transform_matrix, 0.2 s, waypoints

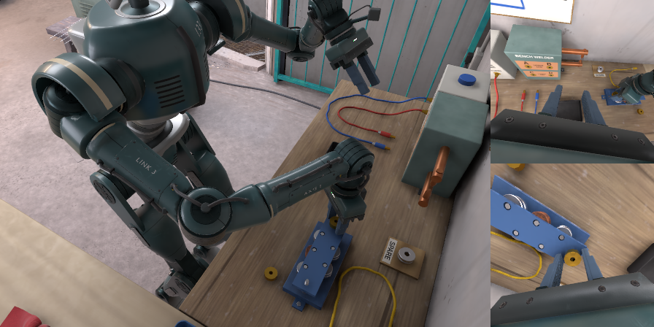R 513 1 68, 1 0 -100, -72 70 0, 36. L 461 250 280, 69 -14 -71, -20 -98 0, 38. Base. Camera 596 -517 768, -37 59 -72, 86 52 -2
right matrix: -0.698 -0.716 0.007 0.513 -0.716 0.698 0.003 0.001 -0.007 -0.003 -1.000 0.068; gripper: 0.036
left matrix: 0.697 -0.200 0.688 0.461 -0.145 -0.980 -0.137 0.250 0.702 -0.004 -0.712 0.280; gripper: 0.038
base: 0.000 0.000 0.000

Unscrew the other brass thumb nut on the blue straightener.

right matrix: -0.965 -0.263 0.003 0.513 -0.263 0.965 0.001 0.001 -0.003 0.000 -1.000 0.068
left matrix: 0.693 -0.209 0.690 0.461 -0.149 -0.978 -0.147 0.250 0.705 -0.001 -0.709 0.280; gripper: 0.039
